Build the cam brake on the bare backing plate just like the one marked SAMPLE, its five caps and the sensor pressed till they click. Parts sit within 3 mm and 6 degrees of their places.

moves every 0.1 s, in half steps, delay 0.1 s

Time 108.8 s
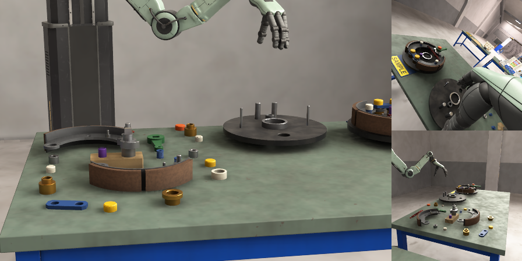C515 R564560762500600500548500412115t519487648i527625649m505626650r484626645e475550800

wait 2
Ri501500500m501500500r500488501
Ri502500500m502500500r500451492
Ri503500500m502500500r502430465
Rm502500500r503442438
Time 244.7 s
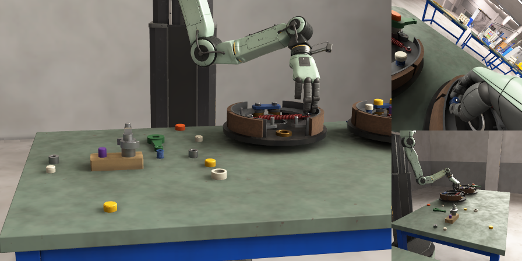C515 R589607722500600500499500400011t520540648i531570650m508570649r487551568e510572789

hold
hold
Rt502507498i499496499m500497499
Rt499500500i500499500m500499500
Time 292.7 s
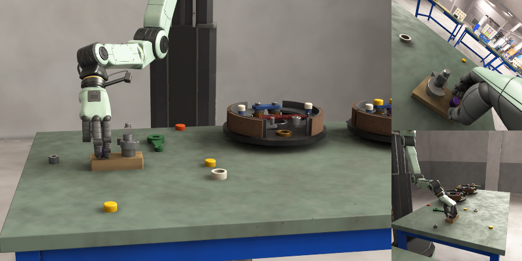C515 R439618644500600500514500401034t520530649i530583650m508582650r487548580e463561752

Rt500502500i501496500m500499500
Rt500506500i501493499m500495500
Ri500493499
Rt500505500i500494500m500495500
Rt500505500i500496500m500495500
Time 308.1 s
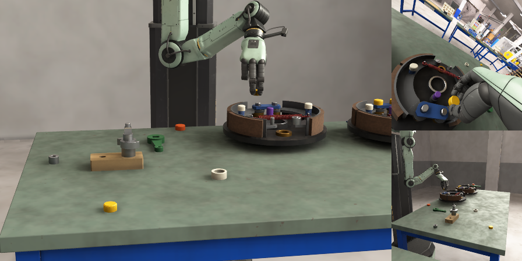C515 R551596740500600499482499402020t520538648i531577649m509577649r486551568e481576803

R500522503
hold
hold
R502502501
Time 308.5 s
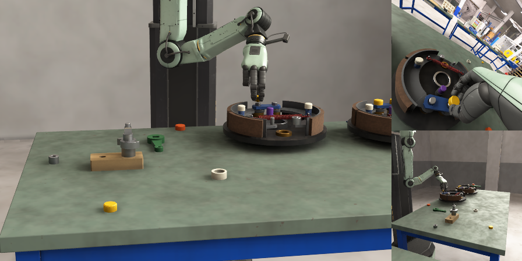C515 R551601742500600500481500402020t520538648i531577649m509577649r486551568e480576803

R502504501
R500508503
R499510504
R499510502498500499500
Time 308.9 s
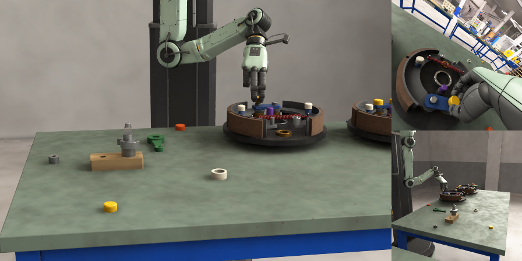C515 R552602742500600500481500402020t520538648i531577649m509577649r486551568e479576803

R500508500
R500508500
R500510500
R500512500
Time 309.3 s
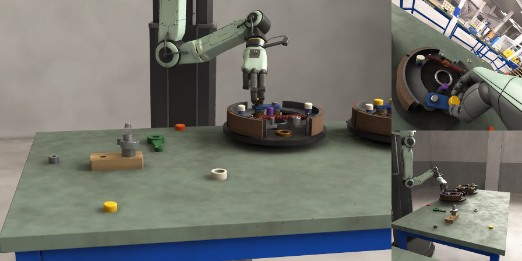C515 R552604742500600500481500402020t519538648i531577649m509577649r486551568e478576804

R501510498
R501510498t504527490m499486494
R500514500
R500518500
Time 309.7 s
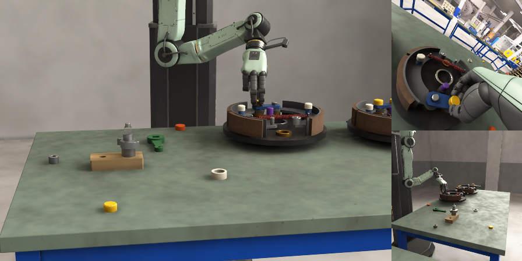C515 R552605742501600499481500402020t519537648i531577649m508577649r486551568e478576804

R501520498
R501522498t503529489m499487495
R501500498
hold
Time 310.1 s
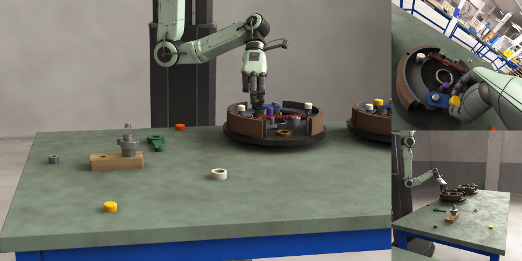C515 R552606742501600499481499402020t519537648i531576649m508576648r486551568e477576804

R501502498
hold
hold
hold
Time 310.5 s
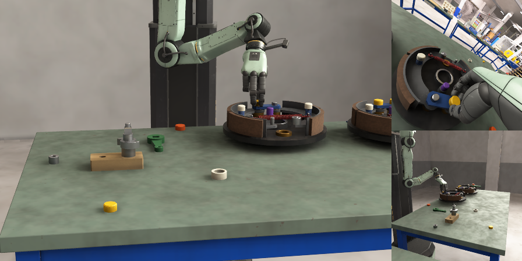C515 R552605742500600499481500402020t519537648i531576649m507576649r486551568e477576804

R500500500t502518495i499493498m500492497
Rt500503500i500499500m500499500
R500498500t500499500i500501500m500501500
hold
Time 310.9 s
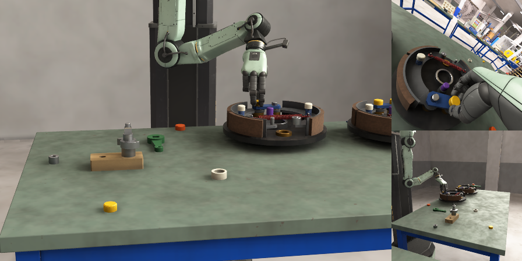C515 R552605742500600500481500402023t519535649i531577649m507577649r486551568e477576804

R500498500t500500499i500501500m500501500
Rt500500499
Rt500497500i500504500m500504500
Rt501493500i499507500m500507500r500498505
Rr500499506
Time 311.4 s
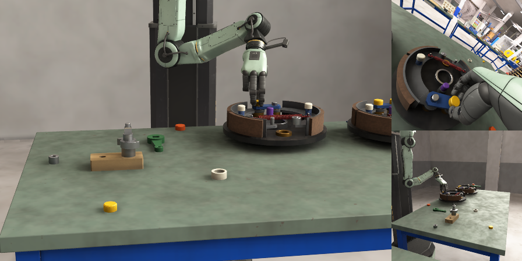C515 R552605742500600500481500402027t518534648i531579650m507579649r486551568e478576804

R500496497t501497500i500502500m501502500r500499506
R499482494t500497501i500503501m501503501r500499506
R496468482m501502501r500499506
R489466452i500502500r500499504
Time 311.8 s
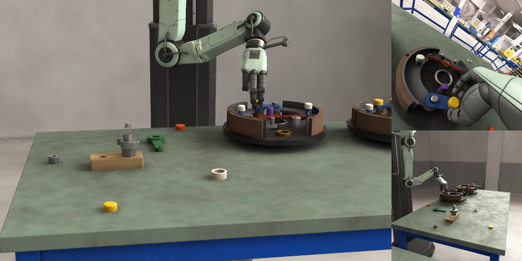C515 R552603742501600500481500402039t519527648i531585650m508585649r487549575e478576804

R485474421
R482486398r500500501
R479496389
R478500387
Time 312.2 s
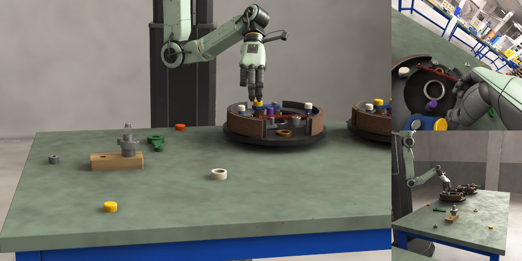C515 R548598726501600501481501402042t519525649i531587650m509587650r487549579e485576801

R477500389
R479500399
R484500412
R489500436
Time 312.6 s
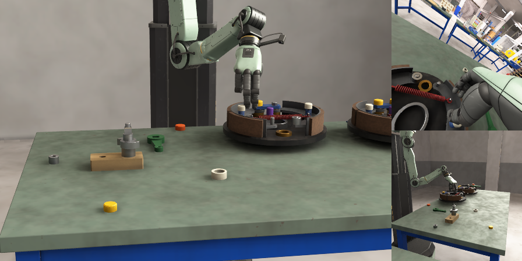C515 R543598702501600501481501402042t519526649i531587650m509587650r487549580e493575792

R492500458
R496500479
hold
hold
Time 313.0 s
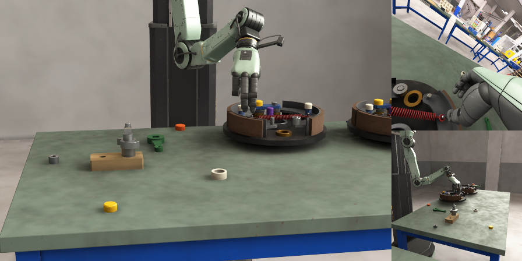C515 R541598692501600500481501402042t519526649i531587650m509587650r487549580e496574786

hold
hold
B501500500
B508500500
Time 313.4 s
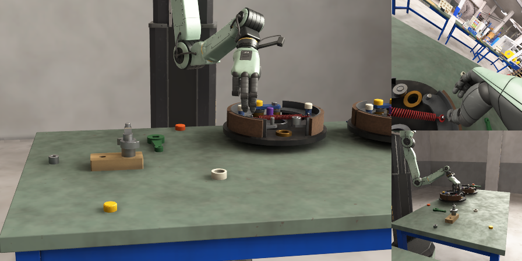C515 R541598692500600500481500402042t519526649i531587650m509587650r487549580e496574786

B520500500
B532500501
B542500501
B548500501
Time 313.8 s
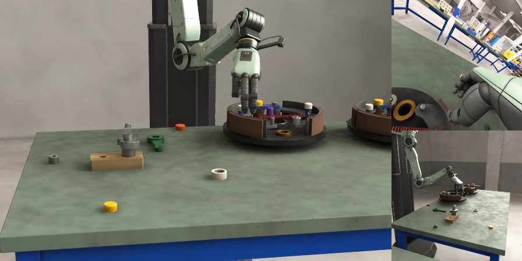C515 R540597682500600499481499402042t519526649i531587650m509587650r487549580e495574778

B552500501
B552500501
B549500501
B542500500
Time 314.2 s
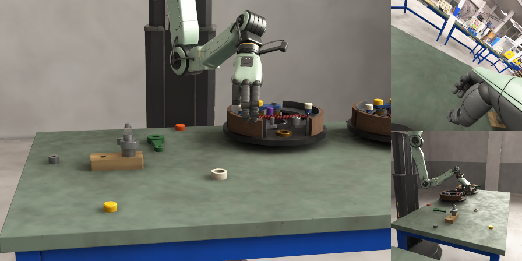C515 R540598659500600500481500402042t519526649i531587650m509587650r487549580e494574756

B532500500
B520500500
R500496507
hold
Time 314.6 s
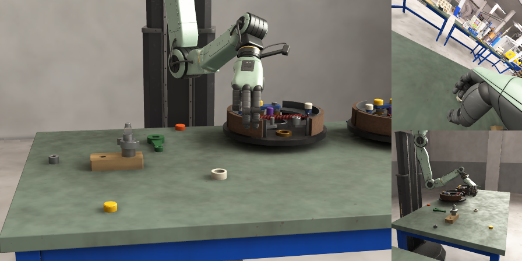C515 R539598646501600500482500402042t519526649i531587650m509587650r487549580e493574741

hold
hold
hold
R483506482
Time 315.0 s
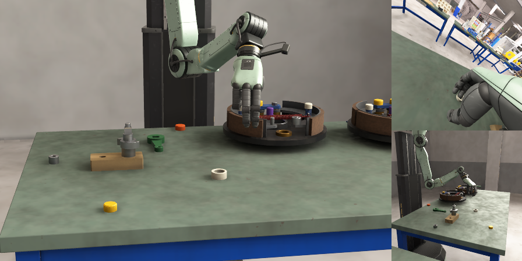C515 R539598647500600500481500402042t519526649i531587650m509587650r487549580e493574742

R464508465
R443510446
R426516429
R415520417
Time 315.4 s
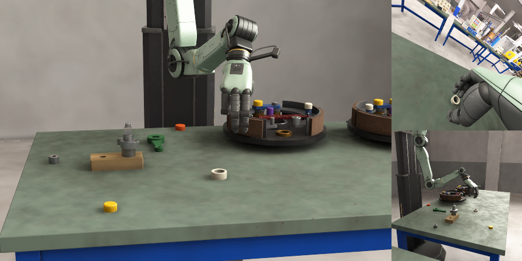C515 R529600638501600500482500402042t519526649i531587650m509587650r487549580e492574739

R410520411
R408520412499502502500
R407520411
R407520411
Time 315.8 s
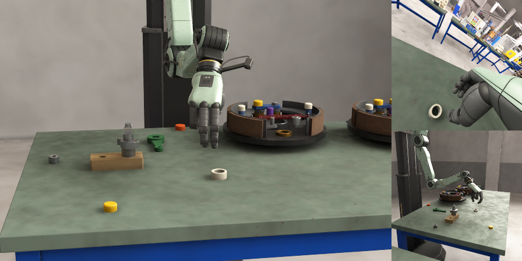C515 R509604619501600501481501402042t519526649i531587650m509587650r487549580e490572730

R408520410
R410520411
R410520411
R410518411497502500500
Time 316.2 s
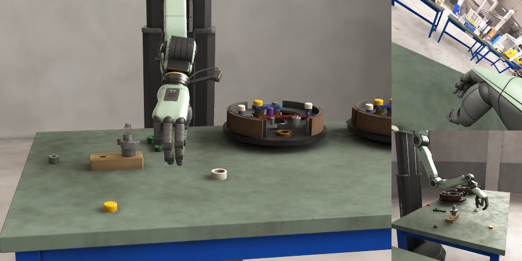C515 R488609599500600501481501402042t519526649i531587650m509587650r487549580e486568716

R408518412
R416518419
R426516429
R436514436
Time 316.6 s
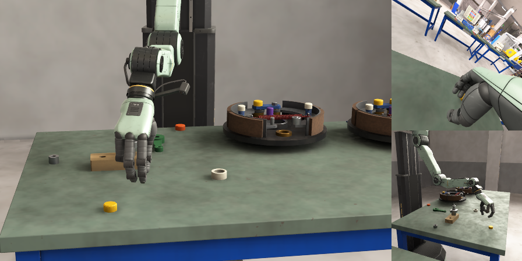C515 R469614581501600501480501402042t519526649i531587650m509587650r487549580e478558699

R447514447
R456514456
R465518463
R475522473
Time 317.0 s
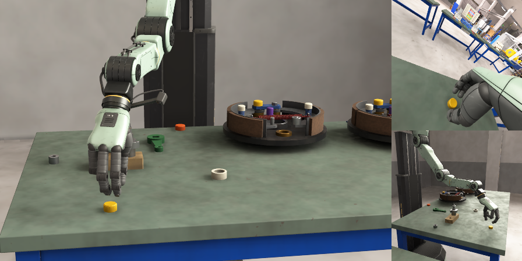C515 R457617570501600501480501402042t519526649i531587650m509587650r487549580e472547685

R488520486
R498510493
hold
hold
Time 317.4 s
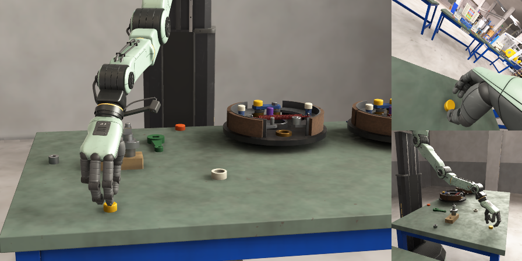C515 R454620567501600500480500402042t519526649i531587650m509587650r487549580e469540679

hold
hold
R500510503
R499518504
R499520504
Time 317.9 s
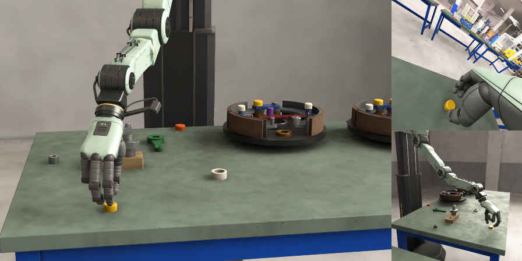C515 R455621567500600500480500402042t519526649i531587650m509587650r487549580e470540680

R499518502
R500516500502502501500
R500512500
hold
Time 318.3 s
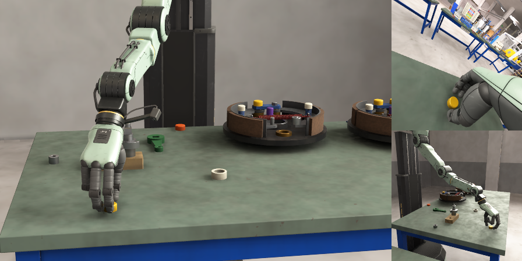C515 R454625568500600501480501402042t519526649i531587650m509587650r487549580e469538678

R499502502
hold
hold
Rt500503500i500499500m500498500
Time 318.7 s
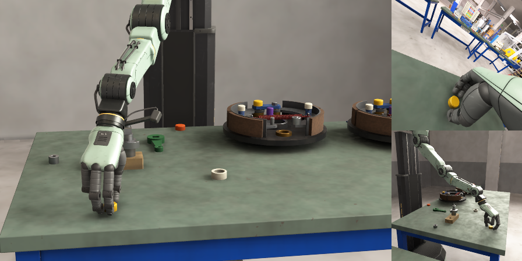C515 R454626568500600501479501402042t519526649i531587650m509587650r487549580e469537677

Rt500506500i500495500m500495500
Rt500506500m500495500
Rt500506500i500495500m500494500
Rt500505500i500495500m500494500
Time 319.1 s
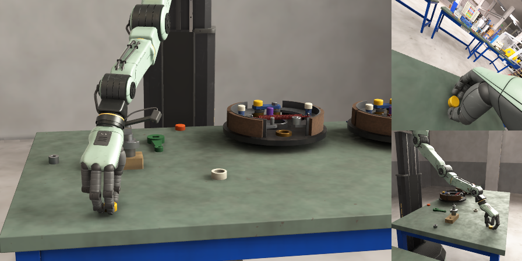C515 R454626568500600501479501402032t519531649i531582650m509582650r487549580e469537677

Rt500505500i500495500m500494500
Rt500505500i500495500m500494500
Rt500502499i500499500m500499499
Rt501513496i499495498m499495497r500500499
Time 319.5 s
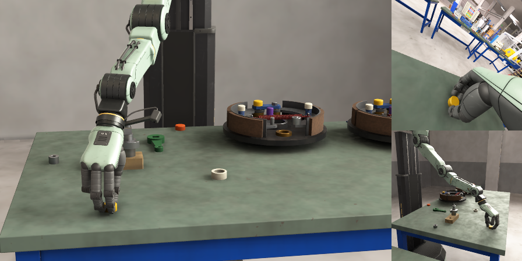C515 R454626568500600501479501402024t519534650i531578650m509577651r487549580e469537677

Rt502524492i498490497m499490495r500500496
Rt503531489i498486496m499485494
R500494500i498485495r500500496
R500488500r500500497
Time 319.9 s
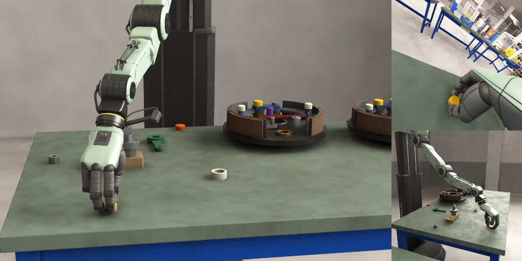C515 R454626568500600501479501402021t520537648i531578650m508576649r487549576e469537677

R503476502r500500497
R511466506r500501497
R531468516500498500500
R552472527500496500500r500501497
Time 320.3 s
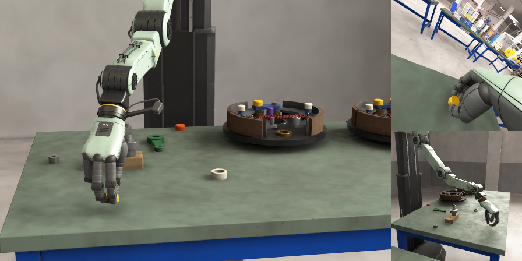C515 R456620569500600500479500402020t520537648i531577650m508576649r487550572e470542681

R568476537500496500500
R587482544500494500500r500501497
R606488553500492500500
R614490559501492498500
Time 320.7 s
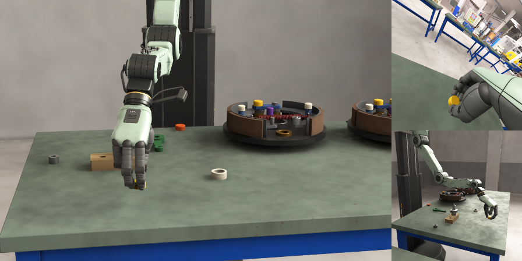C515 R473615577500600500483499401020t520537648i531577649m508576649r487551569e477553692

R615490560503492500500
R616492559503494500500
R614492559501494498500
R612492561501492498500
